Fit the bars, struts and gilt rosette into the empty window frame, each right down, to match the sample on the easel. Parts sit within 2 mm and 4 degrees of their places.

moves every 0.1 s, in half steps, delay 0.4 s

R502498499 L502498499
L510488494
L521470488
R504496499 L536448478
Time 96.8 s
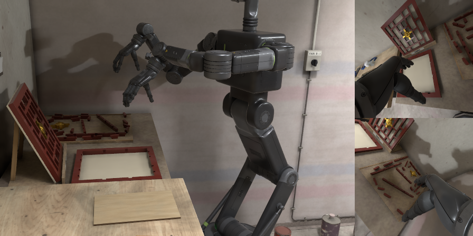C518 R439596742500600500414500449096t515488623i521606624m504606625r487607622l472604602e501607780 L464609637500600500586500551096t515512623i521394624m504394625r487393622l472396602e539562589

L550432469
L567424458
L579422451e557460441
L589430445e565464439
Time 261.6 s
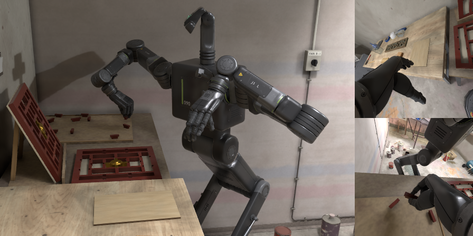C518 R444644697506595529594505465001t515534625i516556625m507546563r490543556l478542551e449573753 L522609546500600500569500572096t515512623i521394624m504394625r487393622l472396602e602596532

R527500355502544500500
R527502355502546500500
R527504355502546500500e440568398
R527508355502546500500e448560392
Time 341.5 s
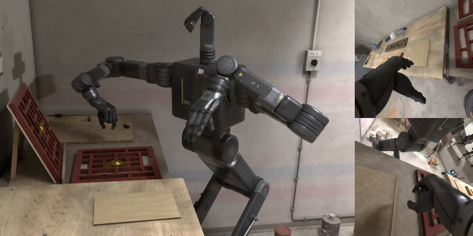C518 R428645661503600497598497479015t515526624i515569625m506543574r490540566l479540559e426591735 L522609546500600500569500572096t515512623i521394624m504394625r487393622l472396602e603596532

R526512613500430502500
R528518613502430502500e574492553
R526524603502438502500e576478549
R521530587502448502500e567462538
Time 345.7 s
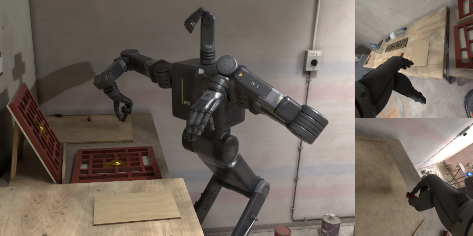C518 R437646695500600496576502565001t515534624i516556625m507544567r490540559l479540554e439586749 L522609546500600500569500572096t515512623i521394624m504394625r487393622l472396602e602597532

R483504357490536500500
R483510358488536500500e457524407
R483516360488534502500r500501499
R484526372490532504500
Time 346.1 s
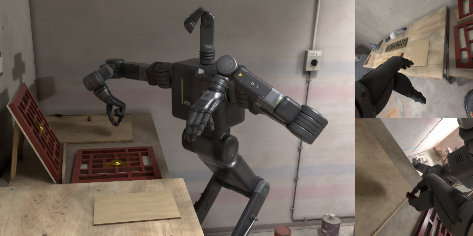C518 R434644668500600491589504546001t515534624i516556625m507544564r490541557l478541552e423594732 L522609546500600500569500572096t515512623i521394624m504394625r487393622l472396602e602597532

R488534390492526504500
R492540428494518502500
R495540462496510502500
R498530488
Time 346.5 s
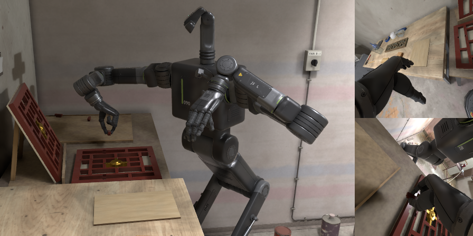C518 R430646641497599485597507524001t515534624i516556625m507545562r490542556l478542551e414600713 L522609546500600500569500572096t515512623i521394624m504394625r487393622l472396602e602596532

hold
hold
hold
hold
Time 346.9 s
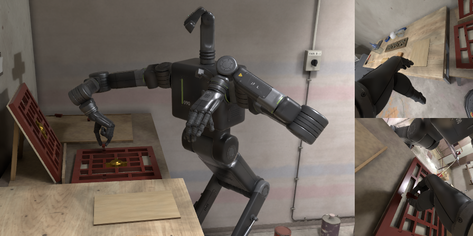C518 R429653625494598483599508511001t515534624i516556625m507545562r490542556l478542551e412605703 L522609546500600500569500572096t515512623i521394624m504394625r487393622l472396602e602597532

hold
hold
R502498502
hold
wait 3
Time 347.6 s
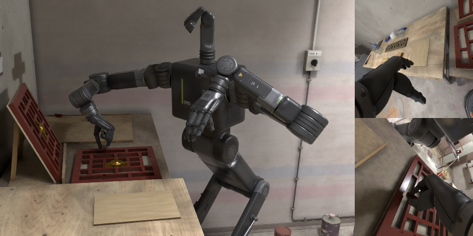C518 R428655624493598482599509510001t515534624i516556625m507545562r490542556l478542551e412605703 L522609546500600500569500572096t515512623i521394624m504394625r487393622l472396602e602597532

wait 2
R500508504496502500500
R498514506494506502500t503512497i501490497
R498514508498504502500
R498508506504502502500
R500510502514502502500i502488496
R500514496522502503500
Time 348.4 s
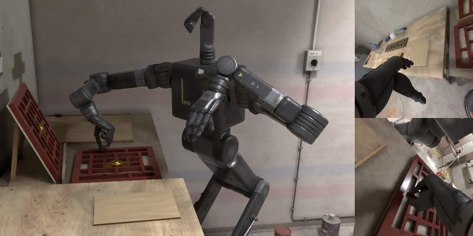C518 R429656625493598481599509509001t515535624i516557625m507545562r490542556l478542551e412605703 L522609546500600500569500572096t515512623i521394624m504394625r487393622l472396602e602597532

R502514496522502503500
R502510498518502503500
R504504500510502502500
R506502502506500500500
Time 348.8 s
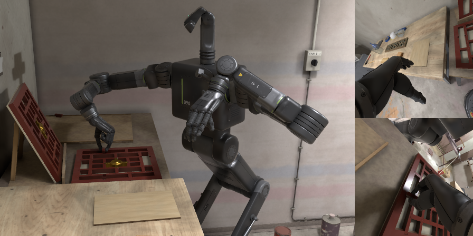C518 R428658626491599485599510507001t515536624i516558626m507545562r490542556l478542551e412606704 L522609546500600500569500572096t515512623i521394624m504394625r487393622l472396602e602597532

R506502504504494494500
R504502504506488488500e497500484
R498502500505494482500
R492502500505500478500
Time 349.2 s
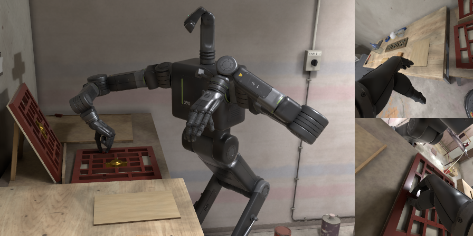C518 R429659625489599496599511507001t515535624i516557625m507545562r490542556l478542551e411607697 L522609546500600500569500572096t515512623i521394624m504394625r487393622l472396602e602597532

R492502500503506482500
R492500500502504486500
R498504500500498492500
R500506502498494494500
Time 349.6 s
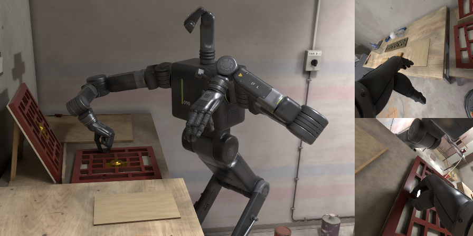C518 R429660625498600499599502512001t515534624i516556625m507545562r490542556l478542551e411607695 L522610546500600500569500572096t515512623i521394624m504394625r487393622l472396602e602597532

R502508502498494496500
hold
hold
R500502502
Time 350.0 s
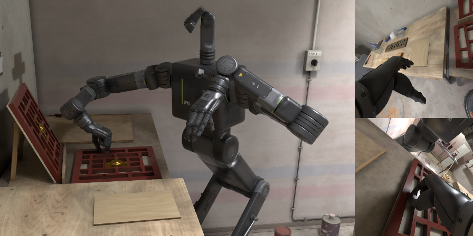C518 R428661625507600500599493511001t515535624i516557626m507545562r490542556l478542551e411609693 L522609546500600500569500572096t515512623i521394624m504394625r487393622l472396602e602597532

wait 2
Rt501505498i501494498
R500500500t500499500i500499500
Ri500501500
R500498500t500499500i500502500
Rt500498500i500502500
R502492502t500497500i499503500
R502474502t500492500i499509500m500499504r500500503l501498502
R504452508r500499504l500499502
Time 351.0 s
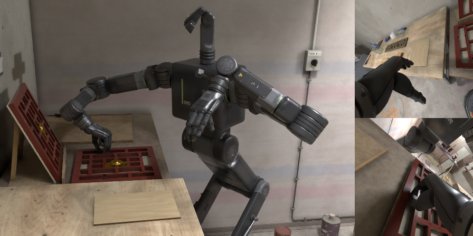C518 R429661625508600500599492513003t515534624i516559626m507545562r490542556l478542551e411610693 L522609546500600500569500572096t515512623i521394624m504394625r487393622l472396602e602597532

R515430531502500502500m500499508r500498507l501498506
R530420561506500502500m500500505l500500504
R541422593508502502500r500500504l500500502e509458584
R546434614510504502500m500500502r500500502l500500502e520458601
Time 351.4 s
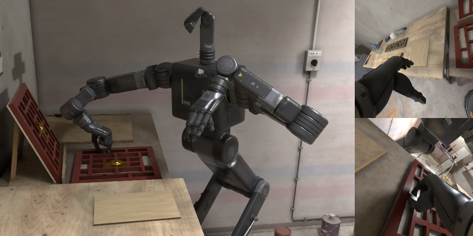C518 R429659625508600500599492513011t515528624i515565626m507544564r490542557l478541552e411609693 L522609546500600500569500572096t515512623i521394624m504394625r487393622l472396602e602597532

R544448627512504502500r500500502e530460611
R541456635514504502500m499500502
R531466637514504502500m499500502r500500501l500500501
R519472641514504502500m500500502
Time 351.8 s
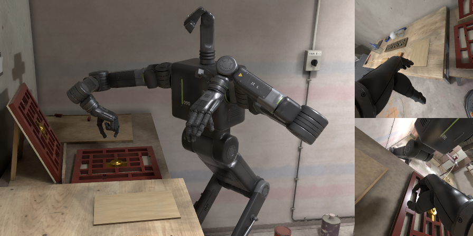C518 R434644638506600503599493512016t515525624i515569626m507544570r490541564l478540556e411603703 L522610546500600500569500572096t515512623i521394624m504394625r487393622l472396602e602597532

R505480644516504503500m500500502l501500501
R491484644518504503500
R473490641518504503500
R459494634518506501500l500499501
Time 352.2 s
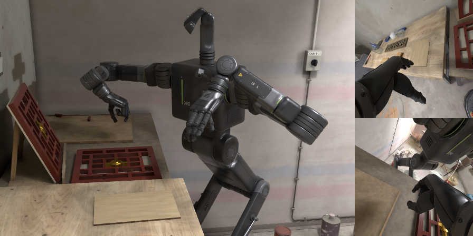C518 R441637664504599511599495509016t515525624i515569626m506543573r490541565l478540558e419596725 L522609546500600500569500572096t515512623i521394624m504394625r487393622l472396602e602597532

R442500624518506501500e568460552
R432506612516504501500e545448526
R417512603516502503500e522442507
R403516601516502503500e502450492
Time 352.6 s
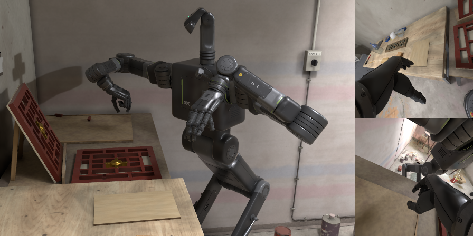C518 R439634692502598521600497506016t515525624i515569626m506543574r490541566l479540559e436588746 L522609546500600500569500572096t515512623i521394624m504394625r487393622l472396602e602597532

R393522594516504503500e479462477
R385528586516504503500e461476465
R381538576514502504500e444496456
R376546568512502504500e436526452
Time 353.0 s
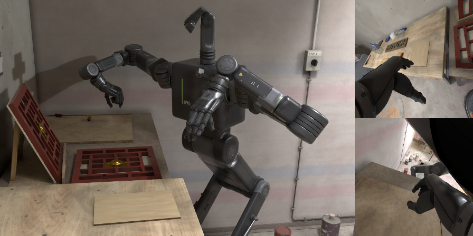C518 R425635714502595530600498502016t515525624i515569626m506543574r490541566l479539560e446579753 L522609546500600500569500572096t515512623i521394624m504394625r487393622l472396602e602597532

R400550553510502504500e445550462
R429548534508500502500e461558473
R453542520506498502500e471552479
R465542515e473544479
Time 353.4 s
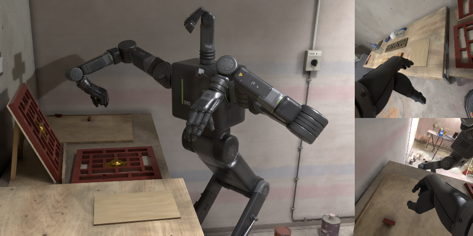C518 R403641731502592538600499499016t515525624i515569626m506543574r490541566l479539560e440574747 L522609546500600500569500572096t515512623i521394624m504394625r487393622l472396602e602597532

R478544509504500502500
R490540504
R498524500
hold
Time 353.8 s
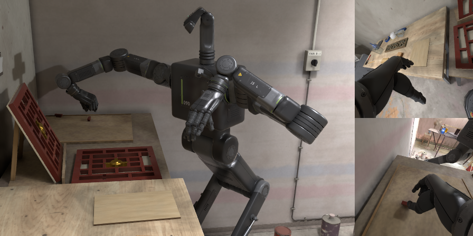C518 R390650738502591542600499498016t515525624i515569626m506543574r490541566l479539560e431584741 L522609546500600500569500572096t515512623i521394624m504394625r487393622l472396602e602597532

hold
hold
hold
hold
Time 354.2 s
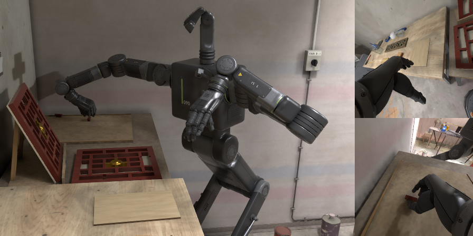C518 R387657739501590543600500498016t515525624i515569626m506543574r490541566l479539560e429590739 L522609546500600500569500572096t515512623i521394624m504394625r487393622l472396602e602597532

R500498496
hold
hold
R502496498
hold
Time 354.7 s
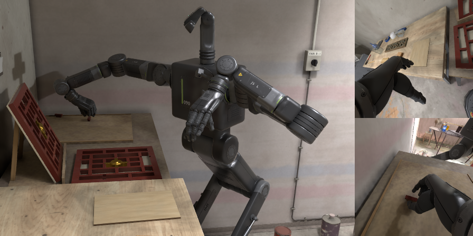C518 R388657739501590544600500498016t515525624i515569626m506543574r490541566l479539560e429590739 L522609546500600500569500572096t515512623i521394624m504394625r487393622l472396602e602597532

Ri500497499
R500508498500496500500t500504500i500493499
R498520500502492500500i500494500
R498526500502492500500t500504500
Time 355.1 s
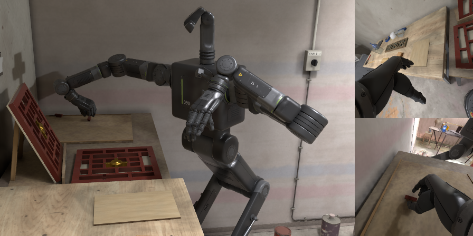C518 R388656739501590543600500498016t515525624i515569626m506543574r490541566l479539560e429590739 L522609546500600500569500572096t515512623i521394624m504394625r487393622l472396602e602597532

R498518498t500503500i501496500
R500508498t500503500i501494500
Rt500503500
Rt500504500i500495500
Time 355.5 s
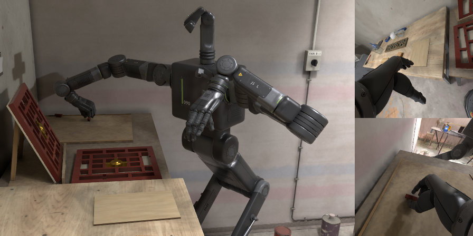C518 R387659739500590544600500501010t515528624i515563625m506543574r490541566l479539560e429591739 L522609546500600500569500572096t515512623i521394624m504394625r487393622l472396602e602597532

Ri500495500
Rt499500500i500496500
Rt500504499i501494498m500500499l500500499
Rt501510497i502490496m500500497r500500497l501500497
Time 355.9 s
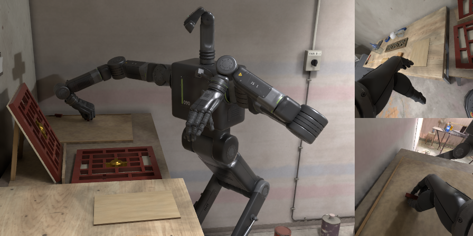C518 R387661739499590544600500502004t515532624i516558626m506543574r490541566l479539560e428593739 L522609546500600500569500572096t515512623i521394624m504394625r487393622l472396602e602597532

Rt501514496i502489495
R500494498m500500497r500500497l501501497
R500488498t501514496i502488496m500500497r500500497l501500497
R500474498m500500497
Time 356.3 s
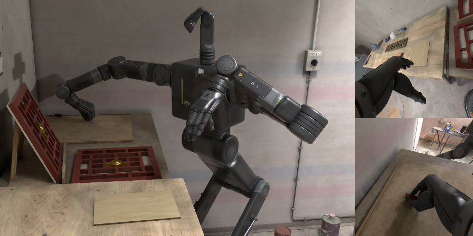C518 R387661739499590544600500502003t515532624i516555626m506543574r490541566l479539559e428593739 L522609546500600500569500572096t515512623i521394624m504394625r487393622l472396602e602597532

R502458496t502513496i502487495m500500497r500500497l500500498
R517446471500508502500
R540444439502518502500m500500497r499500497l500500498
R561452408504528502500
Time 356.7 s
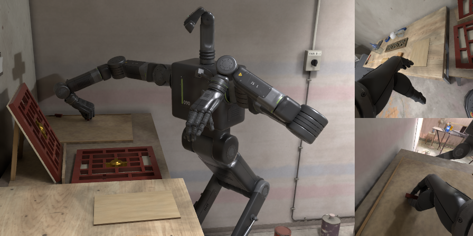C518 R387660739499590544600500502001t515534624i516555626m506544569r491540561l480539555e428593739 L522609546500600500569500572096t515512623i521394624m504394625r487393622l472396602e602597532

R574464389504536502500m500500497r500501498l500501498
R580474379504540502500
R582482377504540500500
R580486377504540500500m500501498r499501499l500501499
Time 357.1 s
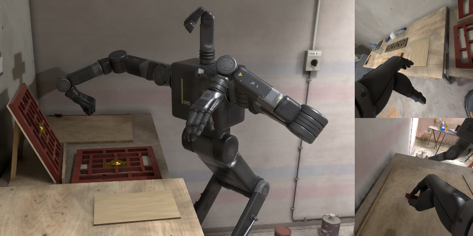C518 R392651732501589545600501495001t515533624i516555625m506544566r490540558l479539553e429586740 L522609546500600500569500572096t515512623i521394624m504394625r487393622l472396602e602597532

R582490375504542500500
R580492375504542500500
R582494375504542500500r500502499l500501500
R580494377504542500500
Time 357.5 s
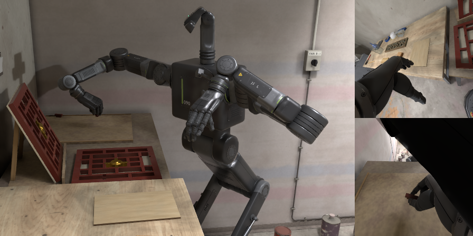C518 R407646710511588546596503471001t515533624i516555625m506544564r490541557l479540552e430583740 L522609546500600500569500572096t515512623i521394624m504394625r487393622l472396602e602597532

R582496375504542498500
R582498375502542498500
R582500375502542498500
R582502375504542498500
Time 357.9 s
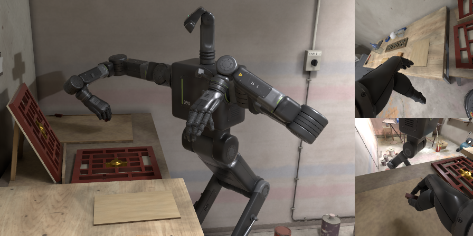C518 R423644686523586545584506447001t515533624i516555625m506545563r490543556l478542551e429590739 L522609546500600500569500572096t515512623i521394624m504394625r487393622l472396602e602597532

R580504377504540498500
R580506377504540498500
R582508375502542498500
R582512377502542496500
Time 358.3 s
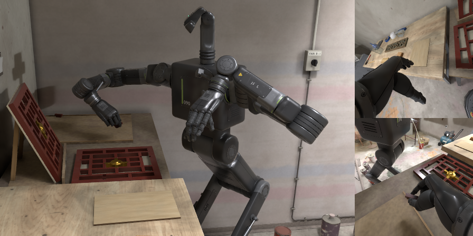C518 R439644663535585540567507426001t515533624i516555625m506545563r490543556l478542551e426604734 L522609546500600500569500572096t515512623i521394624m504394625r487393622l472396602e602597532

R582514379502540496500
R576520385502538496500
R568526396502534498500
R551534422500526498500
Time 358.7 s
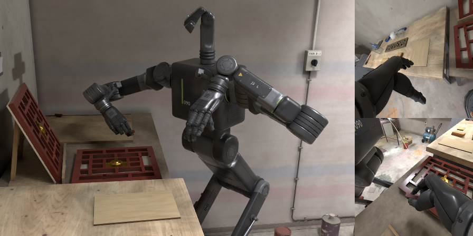C518 R455646639546583532546509412001t515533624i516555625m506545563r490543556l478542551e423620721 L522609546500600500569500572096t515512623i521394624m504394625r487393622l472396602e602597532

R530536455498516500500
R513530482498508500500
hold
hold
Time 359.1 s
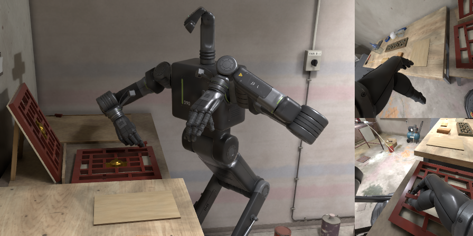C518 R469650618554581523525511404001t515533624i516555625m506545563r490543556l478542551e423633705 L522609546500600500569500572096t515512623i521394624m504394625r487393622l472396602e602597532

hold
hold
hold
R498500502
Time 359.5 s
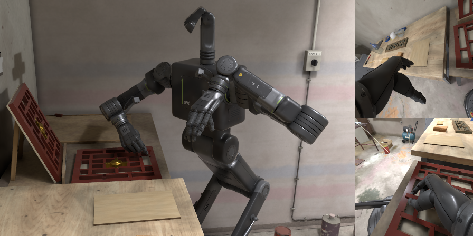C518 R472655614555581520520510403001t515533624i516555625m506545563r490543556l478542551e425637701 L522609546500600500569500572096t515512623i521394624m504394625r487393622l472396602e602597532

hold
hold
hold
hold
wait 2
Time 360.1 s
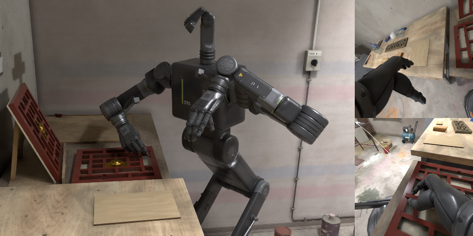C518 R472655614555581520520510403001t515533624i516555625m506545563r490543556l478542551e425637701 L522609546500600500569500572096t515512623i521394624m504394625r487393622l472396602e602597532

R500506502504504502500
R500514502506508504500
R496512502506506504500
R494508500502504506500
R496508500498500514500
R502512500495498522500
R506510500495498522500
R504508500497498518500
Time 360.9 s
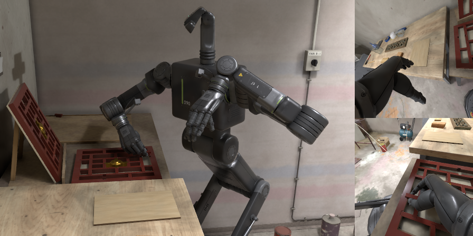C518 R472657615554581520516513402001t515533624i516555625m506545563r490543556l478542551e425637702 L522609546500600500569500572096t515512623i521394624m504394625r487393622l472396602e602597532

R502502498498498510500
R502502496498500506500
R502502496494506502500t502513496i502488496
R502502498488510500500
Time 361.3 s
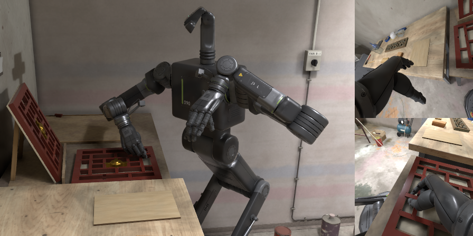C518 R472659614544588519515513402002t516533624i516555625m506545563r490543556l478542551e424637701 L522609546500600500569500572096t515512623i521394624m504394625r487393622l472396602e602597532

R498500504480506499500
R498500510476500497500
R498500510480496497500
R498502508486496496500
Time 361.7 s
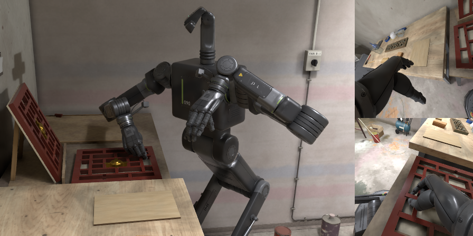C518 R472660614540590517514512402002t516533624i516555625m506545563r490543556l478542551e425637700 L522609546500600500569500572096t515512623i521394624m504394625r487393622l472396602e602597532

R498504502492502496500
R500508500494506496500
R500508498498506496500
R500506500
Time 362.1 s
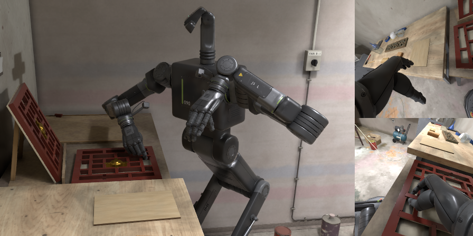C518 R472660614541591504512498401001t516534624i516556626m506545563r490543556l478542551e427637709 L522609546500600500569500572096t515512623i521394624m504394625r487393622l472396602e602597532

hold
hold
Rt500506499i501493498
R500500500t500501500i500500501
